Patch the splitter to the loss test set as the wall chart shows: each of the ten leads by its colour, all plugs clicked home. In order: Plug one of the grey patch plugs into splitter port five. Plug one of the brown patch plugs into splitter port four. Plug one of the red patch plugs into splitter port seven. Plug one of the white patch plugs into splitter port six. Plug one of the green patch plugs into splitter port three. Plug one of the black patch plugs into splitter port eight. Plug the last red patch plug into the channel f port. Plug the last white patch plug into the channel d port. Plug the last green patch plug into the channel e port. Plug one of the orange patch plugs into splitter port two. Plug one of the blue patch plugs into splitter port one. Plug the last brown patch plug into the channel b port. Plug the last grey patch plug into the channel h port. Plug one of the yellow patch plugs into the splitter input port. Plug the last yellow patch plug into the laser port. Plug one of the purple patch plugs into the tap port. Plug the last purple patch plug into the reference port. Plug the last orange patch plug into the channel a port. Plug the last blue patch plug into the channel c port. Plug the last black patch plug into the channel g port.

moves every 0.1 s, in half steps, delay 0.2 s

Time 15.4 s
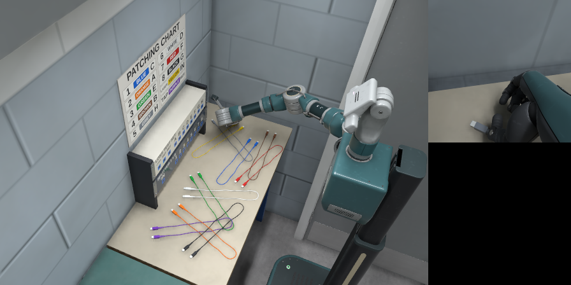C546 R531835613475585547582492557008t518531607i518563608m506543574r490540566l479539560e598763565

R491518499
R501504498
hold
R501500498
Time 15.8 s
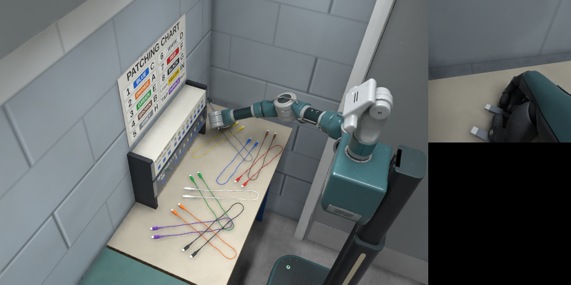C546 R525840613475585546584495555008t518531606i518563608m506543574r490540566l479539560e589767558

hold
Rt499499500
Rt499502500i500497500
Rt500505500i501495500
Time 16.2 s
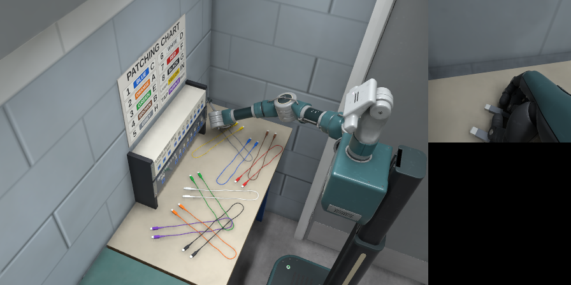C546 R525840613475585546584495555008t518531606i518563608m506543574r490540566l479539560e589768558

Rt500504500
Rt500503500i501495500
Rt500502500i500495500
Ri500495500
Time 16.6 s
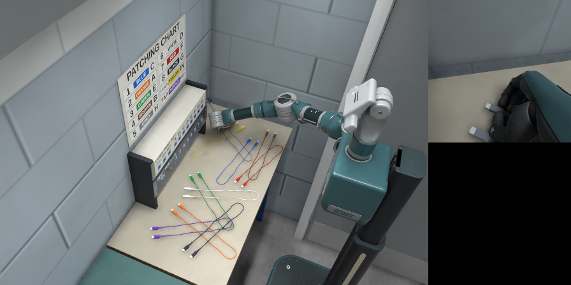C546 R525840613475585546584495555001t518535606i519558608m506543574r490540566l479539560e589768557

Rt500499499i500499499
R502500497t500502498i501497498m500500498r500500498l500500498
Rt500505496i501495496m500500497r500500497
R502500497m500500497l501500497
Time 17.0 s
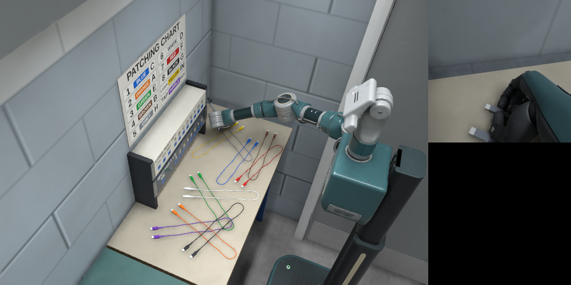C546 R525840613475585546584495555000t518534606i519556608m506543574r490540566l479539560e589768558

R501500498t501507497i501493497m500500497r500500497
R501502498t501505498i501495498m500500497r500500497l501501497
Rt501504499i501496499m500500497r500500497
Ri501496498m500500497r500500497l500500498
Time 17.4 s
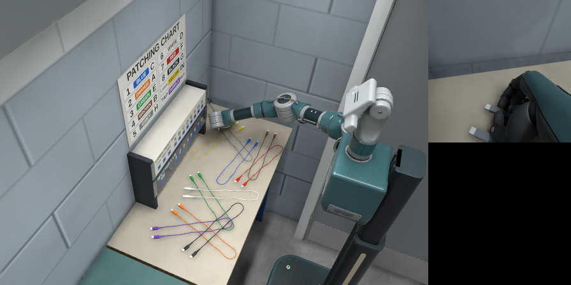C546 R525840613475585546584495555000t518535606i519556607m506543570r490540562l479540556e588768557

Rt501506498i501495498m500500497r500500497l500500498
R502500497i501494497m500500497l500500498
Rt500507497m500500497r500501498l500501498
Rt500508496i501493496l500501498
Rm500501498r499501499
